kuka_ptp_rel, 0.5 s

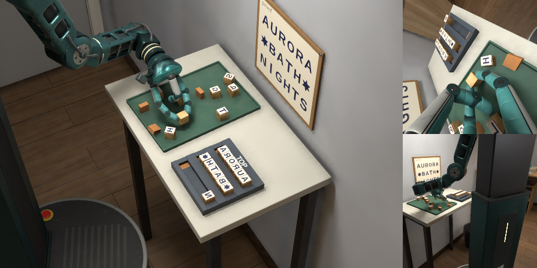R joints -47 11 59 -80 -106 -67, 408 52 66, 35 -64 -68, -32 60 -73, 32, tips 0 30 107, 19 11 157, -19 11 157. Torso joints 791. Base. Camera 391 -1190 1357, 4 67 -74, 100 -8 -2

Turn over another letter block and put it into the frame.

PTP_REL {A1 22.28, A2 -7.33, A3 35.66, A4 30.27, A5 16.46, A6 -33.46}
GRIP(16.9)
